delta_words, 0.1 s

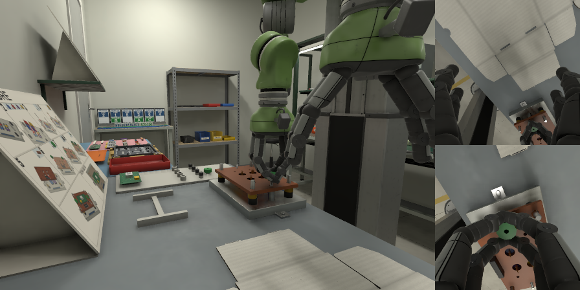R 116 149 508, 0 100 0, -100 0 -6, 0, tips 19 -6 146, 18 0 144, -18 4 146, -18 -2 145. L 164 55 272, 0 100 0, -98 0 19, 126, tips 18 74 147, 18 -74 147, -18 -74 147, -18 74 147. Base. Camera 228, 0 16 99, 100 1 0

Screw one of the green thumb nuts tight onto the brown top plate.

R down 7t499512494i500485492m500482490r500516492 L right 0
